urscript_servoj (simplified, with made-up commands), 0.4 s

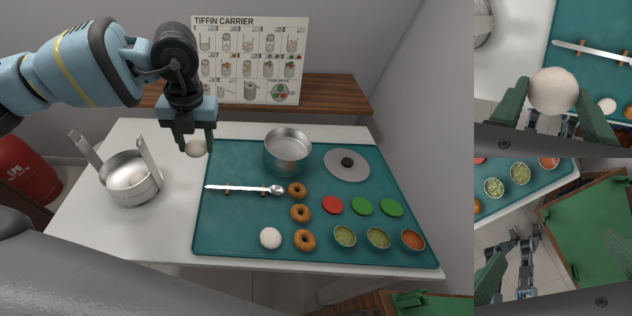R joints 11 121 24 126 119 -79 43, 368 -342 317, 0 0 -100, 0 -100 0, 110. L joints 112 45 -82 109 -89 97 77, 473 202 224, 0 -1 -100, 22 -98 1, 53. Torso joints 427. Base. Head 16 49. Camera 178 21 573, 63 18 -76, 27 -96 0
right: servoj([0.1847, 2.1162, 0.4191, 2.1962, 2.0765, -1.3740, 0.7549])
right: rq_move(0)
left: servoj([1.9577, 0.7813, -1.4248, 1.9067, -1.5532, 1.6875, 1.3444])
left: rq_move(132)
set_torso([0.427])
set_base([0.000, 0.000, 0.0000])
set_head([0.2749, 0.8631])

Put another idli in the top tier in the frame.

right: servoj([0.1866, 2.1170, 0.4200, 2.1961, 2.0776, -1.3756, 0.7552])
left: servoj([2.0203, 0.9759, -1.3957, 1.8723, -1.4942, 1.7523, 1.1255])
left: rq_move(135)
set_head([0.2738, 0.8630])
